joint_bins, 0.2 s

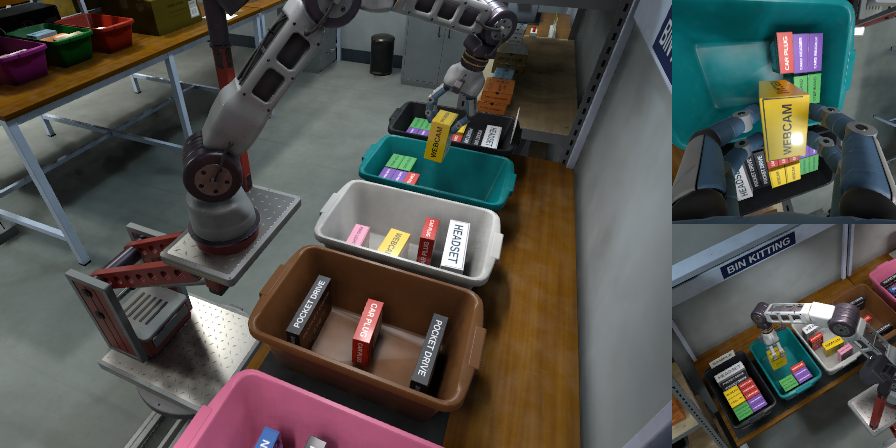R joints -40 34 74 10 84 -139, 693 413 253, -26 1 -97, -96 6 26, 46, tips 18 -31 146, 18 31 146, -18 31 146, -18 -31 146. Torso joints 448. Base. Camera 836 -613 731, -31 70 -64, 92 40 0

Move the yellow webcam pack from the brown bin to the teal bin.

127 134 126 130 128 121 63 128 128 128 128 128 128 128 128 128 128 128 128 128 128 128 128
